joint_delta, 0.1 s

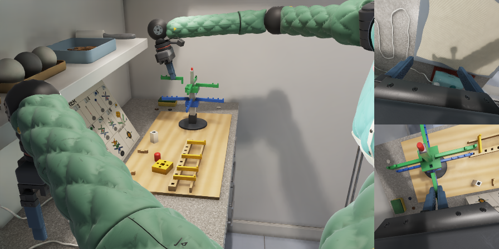R joints 79 68 -81 81 -90 103 -164, 755 -651 240, -28 1 -96, 3 100 0, 7. L joints 70 50 -68 99 78 -98 46, 808 302 244, 0 0 -100, 0 100 0, 110. Torso joints 872. Base. Camera 488 787 642, 13 -91 -40, -99 -14 -2

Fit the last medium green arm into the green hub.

R499503500504501500502493 B500500500
